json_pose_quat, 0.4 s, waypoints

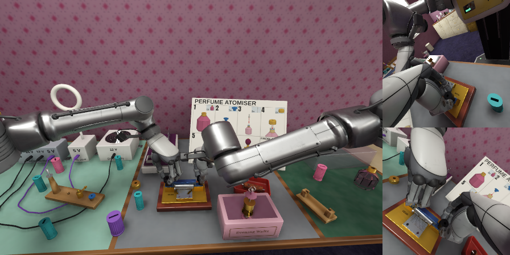R 598 -58 887, -1 1 -100, 99 11 -1, 17, tips 16 33 134, 26 67 135, 7 66 134, -12 46 60. L 600 57 888, 0 -1 -100, 55 83 0, 17, tips 16 -34 134, 26 -67 135, 6 -66 134, -12 -46 60. Base. Camera 148 -4 1299, 89 -4 -45, -5 -100 0
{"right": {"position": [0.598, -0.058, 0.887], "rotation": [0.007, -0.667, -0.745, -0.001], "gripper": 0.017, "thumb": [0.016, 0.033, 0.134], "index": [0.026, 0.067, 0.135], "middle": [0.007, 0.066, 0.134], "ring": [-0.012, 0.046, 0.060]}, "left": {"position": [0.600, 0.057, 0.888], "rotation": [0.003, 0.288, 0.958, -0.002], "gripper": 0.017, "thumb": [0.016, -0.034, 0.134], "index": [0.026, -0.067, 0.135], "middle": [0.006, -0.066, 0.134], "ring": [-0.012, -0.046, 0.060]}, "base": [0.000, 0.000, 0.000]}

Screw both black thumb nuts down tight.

{"right": {"position": [0.599, -0.058, 0.887], "rotation": [0.001, -0.878, -0.478, -0.001], "gripper": 0.002, "thumb": [0.016, 0.048, 0.129], "index": [0.025, 0.060, 0.133], "middle": [0.006, 0.061, 0.133], "ring": [-0.012, 0.046, 0.061]}, "left": {"position": [0.600, 0.056, 0.888], "rotation": [-0.003, 0.595, 0.804, -0.002], "gripper": 0.003, "thumb": [0.017, -0.049, 0.129], "index": [0.025, -0.059, 0.133], "middle": [0.006, -0.061, 0.132]}}
